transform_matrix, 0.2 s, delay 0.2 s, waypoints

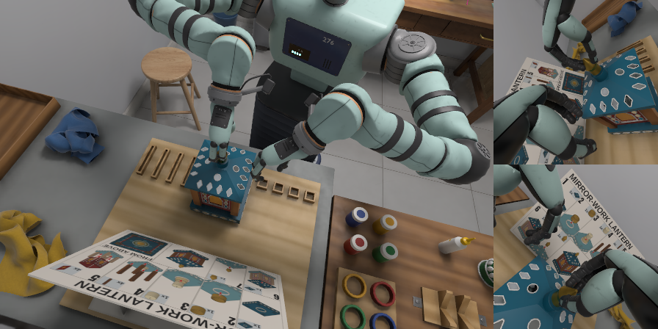R 544 -33 1047, 0 0 -100, 97 26 0, 13, tips 13 27 105, 18 51 105, 3 53 105. L 525 76 1039, 0 0 -100, -76 64 0, 35, tips 12 -16 104, 18 -63 106, 3 -63 105. Base. Camera 807 140 1543, -46 -20 -87, -50 86 7
right matrix: -0.257 0.966 -0.001 0.544 0.966 0.257 -0.002 -0.033 -0.001 -0.001 -1.000 1.047; gripper: 0.013; thumb: 0.013 0.027 0.105; index: 0.018 0.051 0.105; middle: 0.003 0.053 0.105
left matrix: -0.645 -0.764 0.001 0.525 -0.764 0.645 -0.002 0.076 0.001 -0.002 -1.000 1.039; gripper: 0.035; thumb: 0.012 -0.016 0.104; index: 0.018 -0.063 0.106; middle: 0.003 -0.063 0.105
base: 0.000 0.000 0.000

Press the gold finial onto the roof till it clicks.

right matrix: -0.262 0.965 -0.005 0.544 0.965 0.262 0.005 -0.033 0.006 -0.003 -1.000 1.039; gripper: 0.000; thumb: 0.014 0.037 0.102; index: 0.018 0.046 0.104; middle: 0.003 0.048 0.105
left matrix: -0.650 -0.760 0.006 0.526 -0.760 0.650 -0.002 0.077 -0.002 -0.006 -1.000 1.038; middle: 0.003 -0.062 0.105
